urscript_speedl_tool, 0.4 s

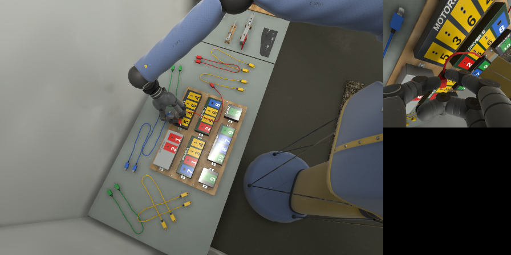R -109 1035 394, 47 81 -36, 88 -43 21, 0, tips 0 -23 166, 15 5 172, -15 -26 118. Base. Camera 2005, -5 95 32, 100 5 0

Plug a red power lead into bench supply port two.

speedl(in_tool([-0.033, 0.043, -0.053, 0.08, -0.13, 0.48]), a=5)
rq_move(255)
set_thumb([0.000, 0.000, 0.000])
set_index([0.000, 0.000, 0.000])
set_middle([0.000, 0.000, 0.000])
set_base([0.000, 0.000, 0.000])
